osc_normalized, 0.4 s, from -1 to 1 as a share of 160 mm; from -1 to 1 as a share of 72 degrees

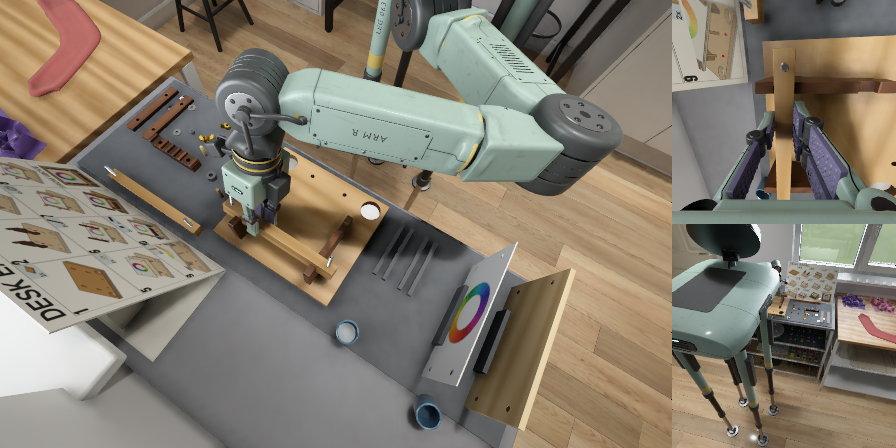R 697 -38 879, 25 1 -97, -97 -3 -25, 19. Base. Camera 804 170 1375, -34 -18 -92, -57 82 5

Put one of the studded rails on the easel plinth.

[0.009, -0.002, -0.016, 0.000, 0.000, 0.000, 0.99, 0.000, 0.000, 0.000]
